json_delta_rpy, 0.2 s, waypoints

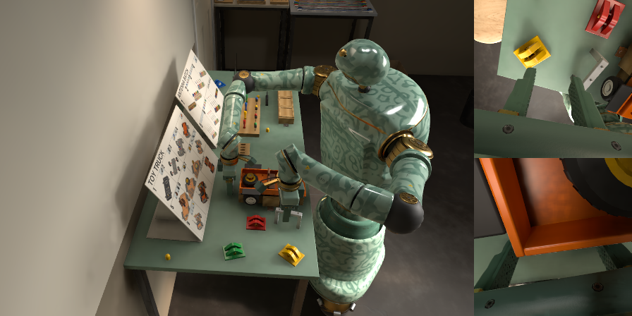R 540 -115 14, 0 0 -100, 37 93 0, 83. L 476 201 173, -1 -1 -100, -33 -95 1, 41. Base. Camera 859 813 1017, -26 -70 -66, -94 35 0

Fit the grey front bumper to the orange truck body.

{"right": {"position": {"x": 0.6, "y": 0.0, "z": 33.4}, "rotation": {"roll": 0.0, "pitch": 0.0, "yaw": -8.5}, "grip": 0.67}, "base": {"forward": 0.1, "left": 0.1, "turn_left": 0.0}}
